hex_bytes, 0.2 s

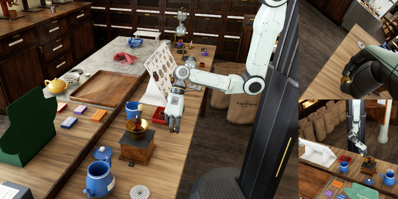R 127 735 954, -1 100 0, -32 0 -95, 16, tips 20 36 149, 31 72 150, 8 71 150, -13 51 67. Base. Camera 817, 0 52 86, 100 0 0

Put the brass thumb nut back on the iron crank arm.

7FF7FF726800800800FC8800800800800800800800800800800800800800800800
